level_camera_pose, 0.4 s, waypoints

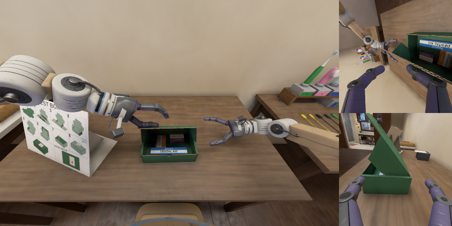R 193 441 335, -98 17 4, 3 -5 100, 125, tips 0 -71 146, 0 70 147. L -33 283 256, 80 57 17, -59 81 6, 44, tips 0 30 146, 0 -30 147. Base. Head 0 44. Camera 557, 0 70 72, 100 0 0
R548610334402517504503495600125t500500500i500500500 L492571314580557517441581506044t500500500i500500500 B500500500 E500500

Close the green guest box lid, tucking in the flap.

R547613335400509504505516599125t500500501 L492571314580557517441581506045
